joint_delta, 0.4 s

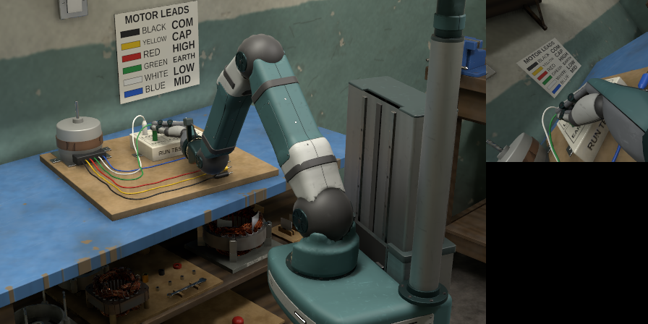R joints 81 35 116 -60 89, 203 -649 92, 73 -69 -2, -69 -73 1, 0, tips 19 44 124, 27 49 125, 7 63 125. Torso joints 478. Base. Camera 706 1190 760, -35 -86 -37, -93 38 0

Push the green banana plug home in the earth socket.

R502493510497504501t497500497i497504499m499496498 B500500500
